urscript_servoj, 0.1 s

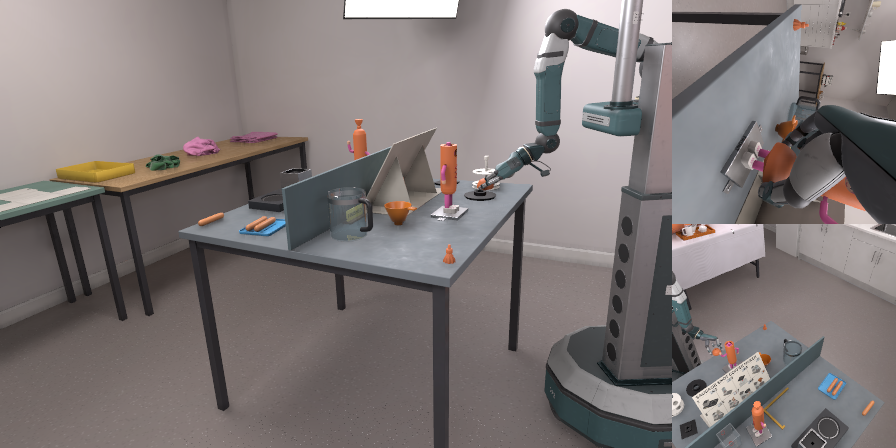R joints -89 60 123 -63 -64, 95 519 110, 55 55 -63, -70 71 0, 32, tips 15 15 124, 16 79 125, 6 45 63. Torso joints 785. Base. Camera -1562 967 536, 95 5 -31, 3 -100 -7
servoj([-1.5493, 1.0386, 2.1503, -1.0945, -1.1188])
rq_move(170)
set_thumb([0.015, 0.015, 0.124])
set_index([0.016, 0.079, 0.125])
set_middle([0.006, 0.045, 0.063])
set_torso([0.785])
set_base([0.000, 0.000, 0.0000])

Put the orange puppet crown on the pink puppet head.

servoj([-1.5568, 1.0230, 2.1535, -1.0862, -1.1221])
rq_move(211)
set_thumb([0.017, 0.042, 0.118])
set_index([0.018, 0.052, 0.119])
set_base([0.000, 0.000, -0.0002])
